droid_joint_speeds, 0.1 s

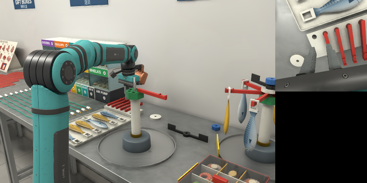R joints -42 5 94 0 82 27, 538 432 103, 0 -1 -100, -27 96 -1, 24. Base. Camera 40 -677 528, 42 85 -31, 89 -45 -3

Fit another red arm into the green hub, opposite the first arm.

[-0.01, 0.00, 0.05, 0.00, -0.05, 0.01, 0.78, 0.000, 0.000, 0.00]
